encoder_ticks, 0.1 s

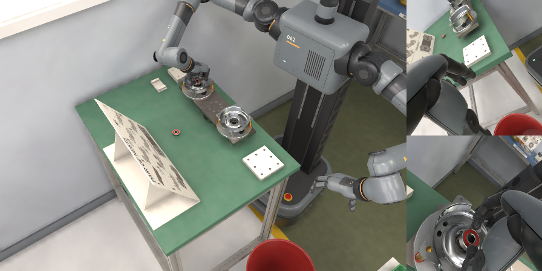R joints 60 95 -76 106 -65 101 30, 351 -342 93, 0 0 -100, -99 16 0, 12, tips 17 25 108, 26 65 109, 6 44 64, -13 42 56. L joints 7 79 7 106 118 -93 -67, 449 380 142, 0 0 -100, 0 100 0, 96, tips 17 13 122, 29 -106 123, 6 -107 125, -18 -107 121. Torso joints 639. Base. Camera 1098 492 1124, -42 -46 -78, -72 70 -3
2730,3133,1180,3248,1310,3196,2392,12,17,25,108,26,65,109,6,44,64,-13,42,56,2125,2942,2124,3252,3386,994,1283,96,17,13,122,29,-106,123,6,-107,125,-18,-107,121,639,0,0,2048

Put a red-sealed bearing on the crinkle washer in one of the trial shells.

2729,3134,1180,3249,1310,3194,2392,0,18,31,106,26,58,106,6,44,64,-13,42,56,2124,2942,2125,3253,3387,994,1283,96,17,13,122,29,-106,123,6,-107,125,-18,-107,121,639,0,0,2048
